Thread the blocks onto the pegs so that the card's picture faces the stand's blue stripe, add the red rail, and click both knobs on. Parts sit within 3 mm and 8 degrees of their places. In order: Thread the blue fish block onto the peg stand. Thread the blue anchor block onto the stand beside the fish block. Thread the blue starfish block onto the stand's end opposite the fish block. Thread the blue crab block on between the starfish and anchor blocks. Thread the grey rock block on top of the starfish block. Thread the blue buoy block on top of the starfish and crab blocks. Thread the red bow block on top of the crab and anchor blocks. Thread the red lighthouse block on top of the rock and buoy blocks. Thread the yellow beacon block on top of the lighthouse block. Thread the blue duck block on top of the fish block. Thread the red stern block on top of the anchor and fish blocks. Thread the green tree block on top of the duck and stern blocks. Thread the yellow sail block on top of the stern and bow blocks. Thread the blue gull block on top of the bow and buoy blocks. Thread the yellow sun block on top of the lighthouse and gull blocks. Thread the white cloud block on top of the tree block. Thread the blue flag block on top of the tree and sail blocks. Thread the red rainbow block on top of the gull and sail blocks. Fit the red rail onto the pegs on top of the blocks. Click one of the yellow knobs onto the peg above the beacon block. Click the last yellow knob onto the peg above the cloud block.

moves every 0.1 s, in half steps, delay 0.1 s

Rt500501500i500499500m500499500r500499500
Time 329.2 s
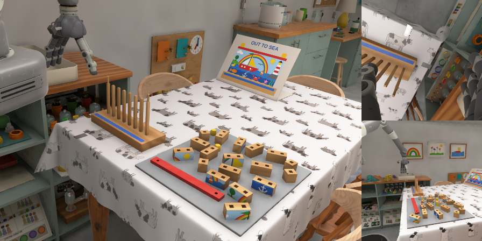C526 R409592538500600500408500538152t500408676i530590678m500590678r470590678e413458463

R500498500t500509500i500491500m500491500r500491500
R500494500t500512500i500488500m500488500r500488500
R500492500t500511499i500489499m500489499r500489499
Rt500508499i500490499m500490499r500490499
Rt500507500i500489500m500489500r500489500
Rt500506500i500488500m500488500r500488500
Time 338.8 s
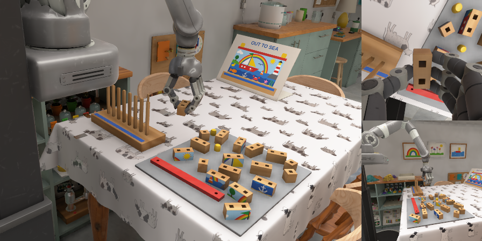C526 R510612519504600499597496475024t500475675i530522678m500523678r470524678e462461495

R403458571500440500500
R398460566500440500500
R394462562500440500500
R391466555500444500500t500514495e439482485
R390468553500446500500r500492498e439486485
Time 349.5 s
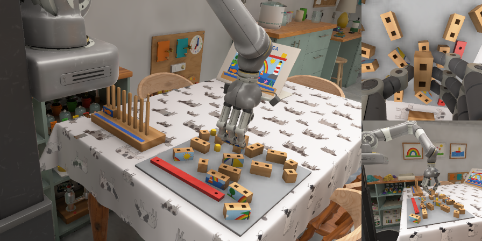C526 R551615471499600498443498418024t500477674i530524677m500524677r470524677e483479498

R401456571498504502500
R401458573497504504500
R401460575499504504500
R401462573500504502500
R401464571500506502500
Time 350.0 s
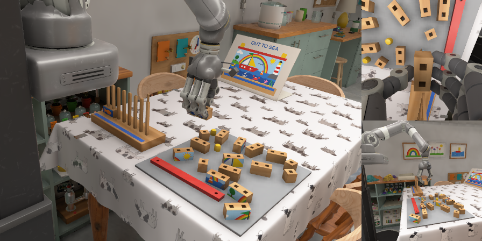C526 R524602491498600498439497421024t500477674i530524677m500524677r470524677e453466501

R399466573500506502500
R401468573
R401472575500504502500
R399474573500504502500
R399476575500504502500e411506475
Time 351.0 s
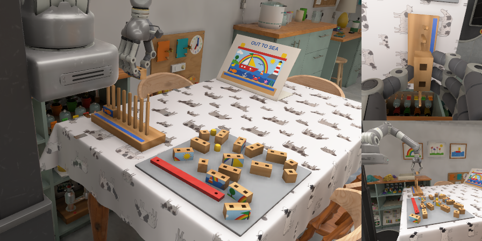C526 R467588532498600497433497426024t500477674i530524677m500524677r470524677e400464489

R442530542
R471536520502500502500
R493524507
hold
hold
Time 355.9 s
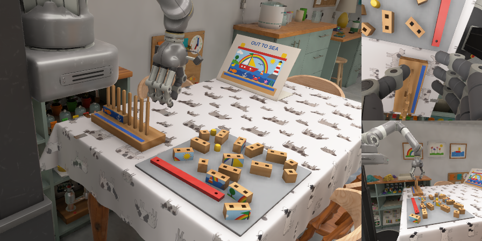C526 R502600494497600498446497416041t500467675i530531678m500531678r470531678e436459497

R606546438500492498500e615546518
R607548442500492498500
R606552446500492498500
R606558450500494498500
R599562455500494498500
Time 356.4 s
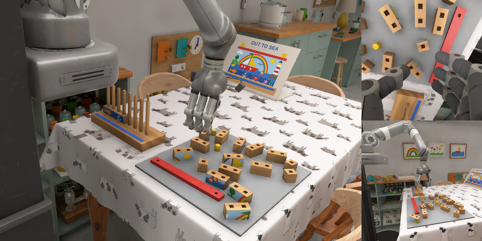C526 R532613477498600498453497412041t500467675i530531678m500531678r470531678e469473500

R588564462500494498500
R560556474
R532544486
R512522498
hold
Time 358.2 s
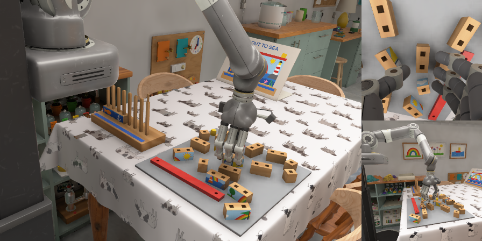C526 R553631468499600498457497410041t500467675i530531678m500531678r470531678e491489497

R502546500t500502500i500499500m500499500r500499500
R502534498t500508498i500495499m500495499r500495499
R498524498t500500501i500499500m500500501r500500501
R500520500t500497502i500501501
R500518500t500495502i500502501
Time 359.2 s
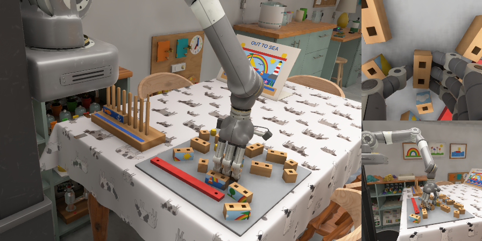C526 R553644468499600497457497410028t500473676i530525678m500525678r470524678e496500497

Rt500514495i500493498m500494498r500494498
Rt500519493i500490497m500491497r500491497
R500496500t500516494
R500476500i500490497
R498452500t500514495
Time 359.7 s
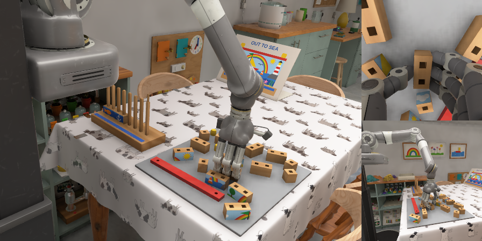C526 R553643468499600498457497410025t500476675i530524678m500524678r470524678e496500497

R489430507500492500500m500492498e471446504
R478416515500480500500i500491497e455430506
R457416530500456500500
R440420542500434502500
R431432549498422502500t500513496r500492498
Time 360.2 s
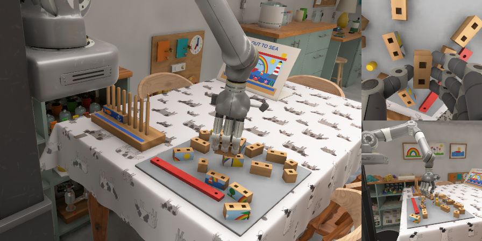C526 R546623473500600498480498402025t500476675i530524678m500524678r470524678e486482498

R431444547498418502500m500493498
R433452545498418502500
R437456544500418502500i500492498
R440460542500420502500
R440462542500420500500
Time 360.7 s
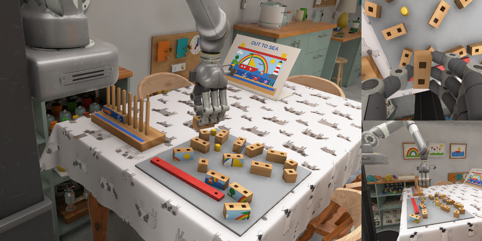C526 R527608486502600498556497417025t500475675i530524678m500524678r470523678e470460492

R438464542500418500500t500512496m500494498r500493498
R438466542498420502500
R438470542498420502500t500511496
R437470544500420500500i500493497
R435470545500420500500
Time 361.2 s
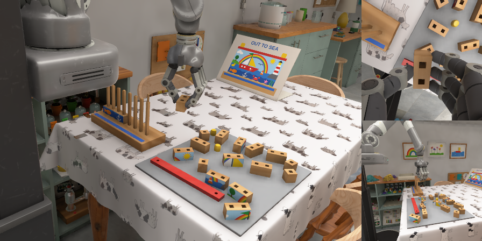C526 R510598497504600499598496482025t500475675i530524678m500524678r470523678e458446483

R431470547500420502500
R424472552500420502500
R420474555500422500500t500513495i500492498e460480480
R420482555500432500500t500514495m500493498r500492498
R424494552500446500500
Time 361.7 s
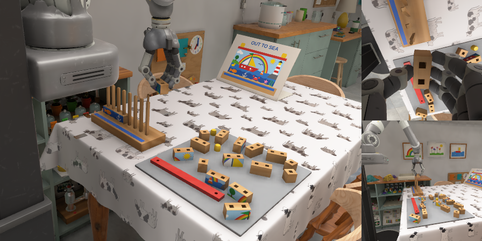C526 R489591512504600502583496556025t500475675i530524678m500524677r470523678e448438474

R446510537500466502500
R469522522500486502500
R487516508
R497504504
R500500500502500500500
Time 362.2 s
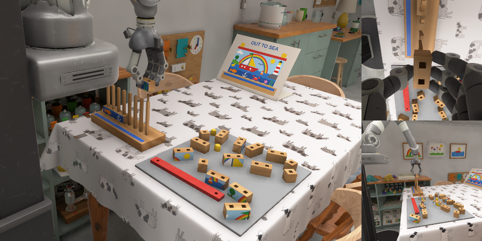C526 R478593519503600502568496573025t500475675i530524678m500524677r470523678e444440477

hold
hold
R500516500498500500500
R498532500498498498500t500513496
R498540500
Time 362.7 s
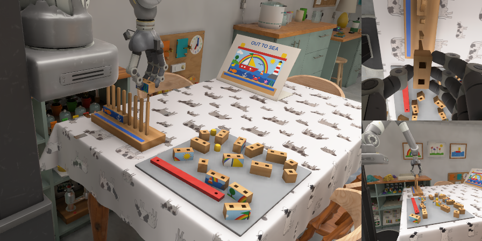C526 R478596519503600502568496573025t500475675i530524678m500524677r470523678e445441478

R500540500500500500500
R502534498
R500528498
R500534500
R498548500
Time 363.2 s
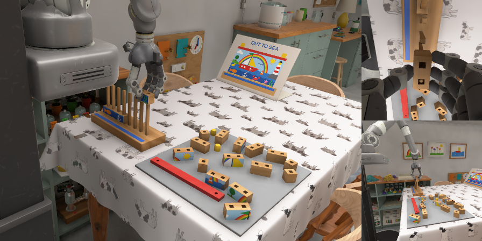C526 R478606519504600502568496574025t500475675i530524678m500524677r470523678e448447485

R500566500t500512496i500493498m500494499r500493498
R500578500
R500578500
R500570500
R500552498
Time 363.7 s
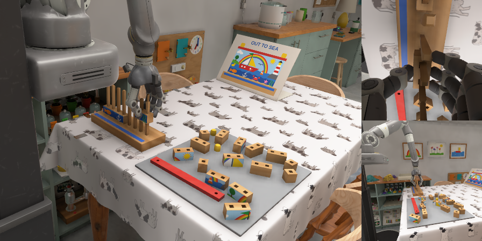C526 R478626519504600502568496574025t500475675i530524678m500524678r470523678e457460496

R500532498
R500514500t500511496m500495498
hold
hold
Rt500508498i500495499m500496499r500495499
Rt500503500i500498500m500499500r500498500
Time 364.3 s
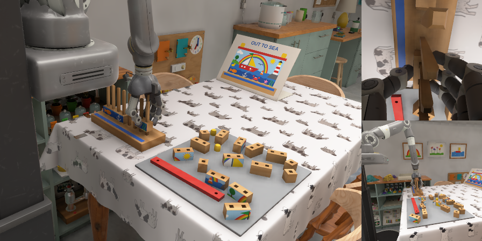C526 R478632519504600502568496574025t500475675i530524678m500524678r470523678e461467499

Rt500499500i500501500m500501500r500501500
Rt500498500i500502500m500502500r500502500
Rt500498500i500503500m500503500r500503500
hold
Rt500498500i500501500m500501500
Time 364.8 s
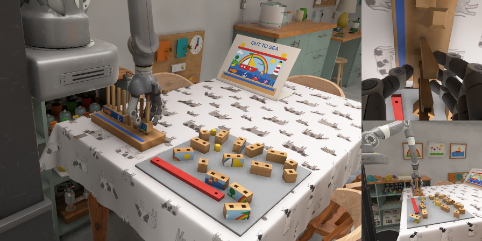C526 R478632519504600502568496574030t500473676i530526678m500526678r470525678e461467499

hold
hold
Rr500501500
hold
Rm500501500
hold
Rt500498500i500502500m500502500r500501500
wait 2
R500498500
R500494500t500497500i500503500m500503500r500503500
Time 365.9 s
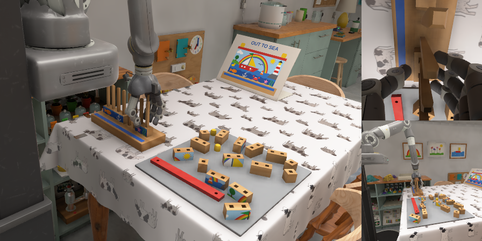C526 R478632519504600502568496574036t500469676i530529678m500529678r470528679e461467499

R500478498
R500454498
R500422500
R502398498498502500500
R513388492498510500500
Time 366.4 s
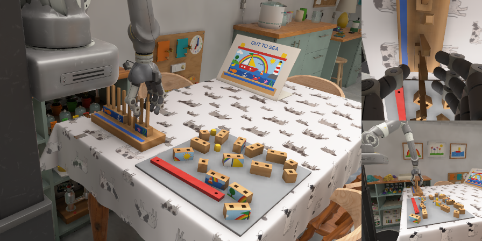C526 R478618519504600503568496573042t500466676i530532678m500532678r470531679e457458494

R529390480498520500500
R560412462498532500500e480448443
R586440447500542502500e508468459
R601470441500548502500e533490480
R611492443498554500500
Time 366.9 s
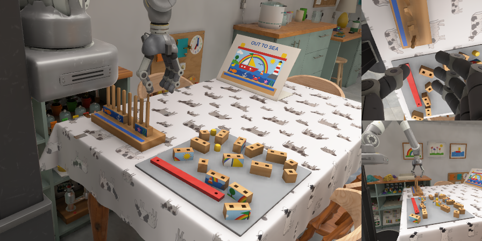C526 R493595509504600502586496552042t500466676i530532678m500532678r470531679e450441478

R614512447498558500500
R615524456500560500500
R618532466500562500500
R616536476500562500500
R617542490500562500500
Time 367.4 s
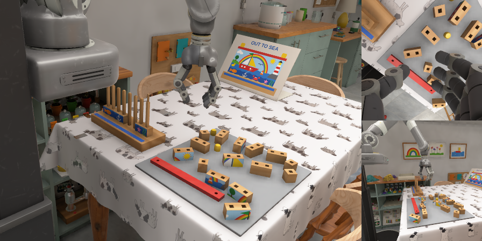C526 R525600497503600499600497496042t500466676i530532678m500532678r470531679e466448482

R615548500500562498500
R614552510500560498500
R612552520502556498500
R609554527502552498500
R607558529503546496500
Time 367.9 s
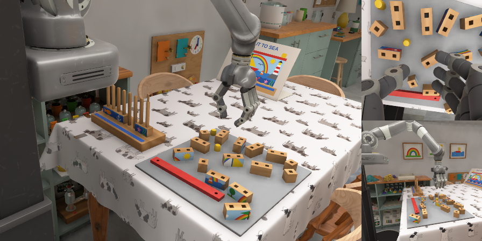C526 R557614500501600498581498442042t500466676i530532678m500532678r470531679e484473494

R597560532503538496500
R585556530502530498500
R559546522502518498500
R536536515
R517518508
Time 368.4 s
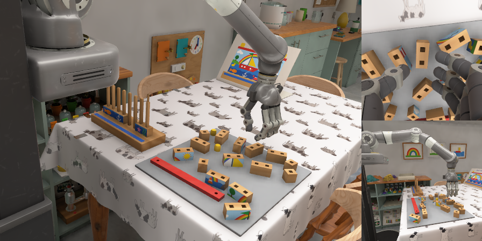C526 R580629506500600497561498421042t500466676i530532678m500532678r470531679e499501495

hold
R500498502501500496500
R500498502500500498500
R500502502t500504500i500496500m500496500r500496500
R500522500t500507498i500496499m500497499r500496499
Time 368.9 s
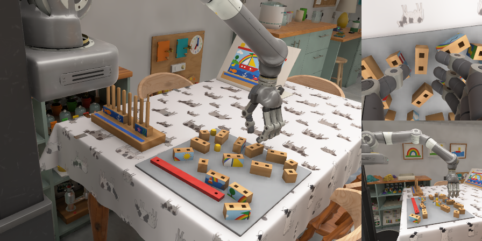C526 R581630507501600498561498421042t500466676i530532678m500532678r470531679e500504495

R500540498t500503500i500497500m500497500
R500542500t500507498i500496499m500497499r500496499
R500534500t500513496i500493498m500493498r500493498
R498526500t500499500i500499500m500499500r500500501
R500520500i500502501m500501501
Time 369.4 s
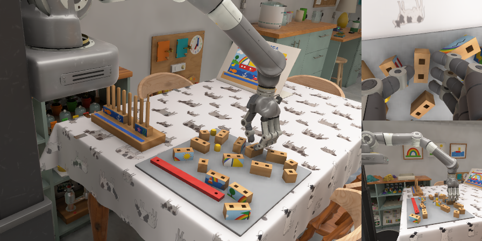C526 R581640507501600498561497421024t500477674i530524677m500525677r470524677e502511494

R500520500r500504501
R500520500e498518502
R500516500
R500514500t500503501i500496500m500496500r500495500
R500510500
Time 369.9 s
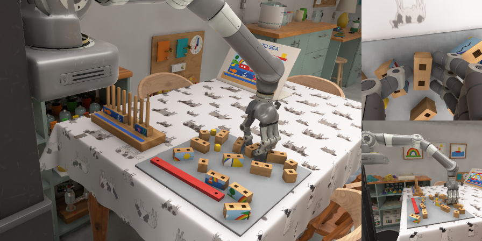C526 R581645507501600498561498421032t500471675i530527678m500527678r470527678e503515494

R498508498t500504500m500496500
Rt500506498i500497499m500498499r500497499
Rt500514495i500494498m500494498r500494498
Rt500519493i500491497m500491497r500491497
Rt500517494i500492498m500492498r500492497
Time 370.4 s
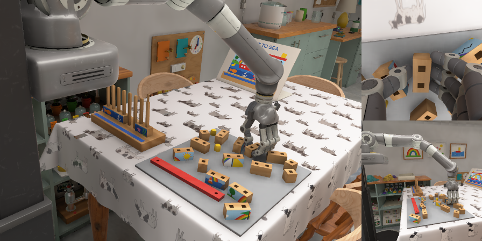C526 R581646508502600498561497421025t500474675i530523677m500523677r470523678e503516494

R498500498i500491498r500491497
R498480498i500492498
R498456500t500513495i500493498m500493498r500493498
R491442505t500510497i500494499m500494499r500494499
R478440511500498500500t500509497m500495499r500495499
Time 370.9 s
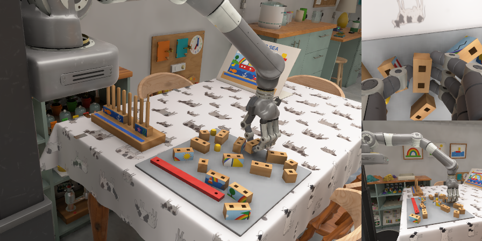C526 R580639507502600498561498421025t500475675i530523678m500523678r470523678e502512495

R454440524500488500500t500510497i500494498
R428440536498474500500t500511497m500494498r500494498
R409442542498464500500i500493498r500493498
R399444546498456502500t500512496
R395446544498452502500t500511496i500494498e423426513
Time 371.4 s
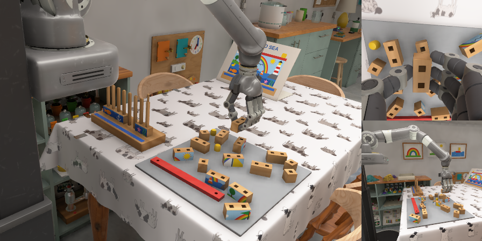C526 R562623516503600499577497436025t500475676i530523678m500523678r470523678e489492500

R393448544498446502500r500494498e424430508
R390452539498442502500t500510496
R388454535498440502500t500510497
R387454531500438502500
R387454529500436500500t500511496
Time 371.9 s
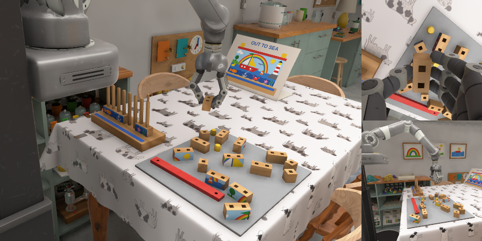C526 R532609527504600500599496486025t500474675i530523678m500523678r470523678e469471500

R384458522498438500500t500512496
R380460518498440502500
R381462512498442502500
R382464508498444500500
R380468505500450500500
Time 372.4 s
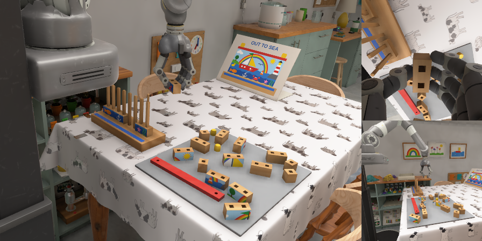C526 R499598531504600502590496544025t500474675i530523678m500523678r470523678e452452490

R381474501500456502500
R387482498498464502500
R402492496498472502500
R428508498500484502500t500510497r500495498
R458518498500494502500t500508498i500496499m500496499r500496499
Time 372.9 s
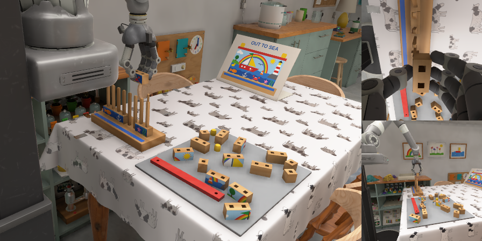C526 R468593531503600503569496572025t500474675i530523678m500523678r470523678e438443481

R482514499
hold
hold
hold
R502524500500500498500t500507498e492516517
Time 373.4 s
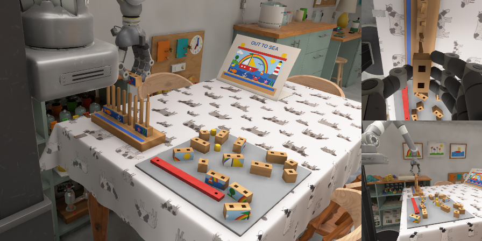C526 R465595531502600503568496573025t500474676i530523678m500523678r470523678e436444482

R500546500
R498546502498500498500t500508498
R500536500t500509497i500495498
R500530498t500510496i500494498m500495498r500495498
R500532500
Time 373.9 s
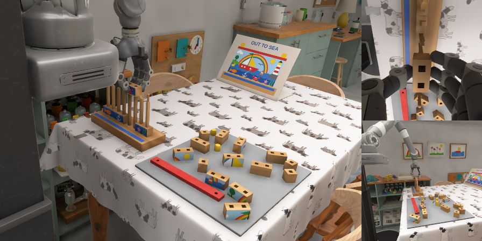C526 R465605531504600502568496573025t500474676i530523678m500523678r470523678e435450488

R500550500t500507498i500496499m500496499r500496499
R500568500t500509498i500495499r500495499
R500578500t500510497i500494498m500495499
R500582498t500512496i500493498m500494498r500493498
R500582498t500513496m500493498
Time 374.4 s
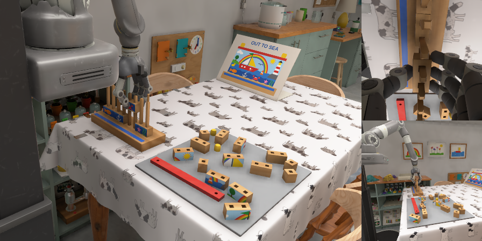C526 R465623531504600502568496573025t500474676i530523678m500523678r470523678e440461498

R500576500i500492498
R500556500
R500536500t500512496i500493498
R498516498t500511496
Rt500509497i500494498m500495498r500495498
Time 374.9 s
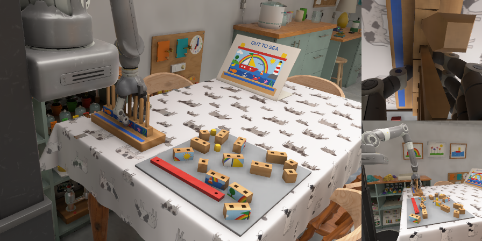C526 R465639531504600502568496573025t500475675i530523678m500523678r470523678e446475506

Rt500510497r500494498
Rt500509498m500495499r500495499
Rt500507498i500495499m500496499r500496499
Rt500502500i500498500m500498500r500498500
Rt500499500i500501500m500501500r500501500
Rt500498500i500502500m500502500r500502500
hold
R500500500
R500496500t500497500i500503500m500503500r500503500
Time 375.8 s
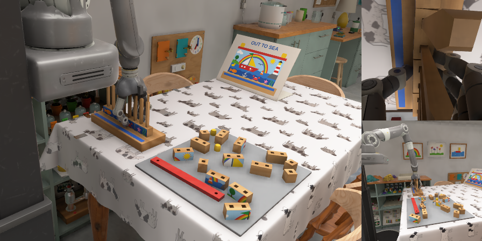C526 R465639531504600502568496573029t500473676i530525678m500525678r470525678e447475506

R502476500t500494500i500506500m500506500r500506500
R502452500
R500422500
R500398500500502500500
R506386499500508500500
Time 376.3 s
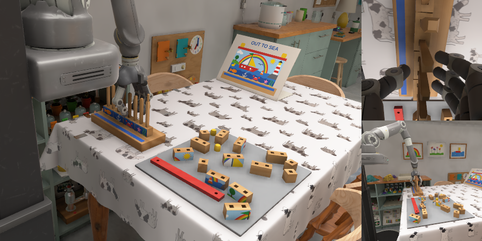C526 R465625531504600503568495573041t500467676i530531678m500531678r470531678e444466501

R516388498498516500500
R543410498498536500500
R571436500498556500500
R593468501498568502500
R601494498500576502500e516526527
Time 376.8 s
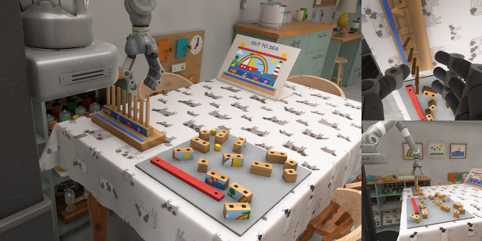C526 R476601531504600502589495546041t500467676i530531678m500531678r470531678e437450488

R600512496500580500500e517540537
R591520499500580500500
R587526498500580500500
R585530496500578500500
R583534496502578500500
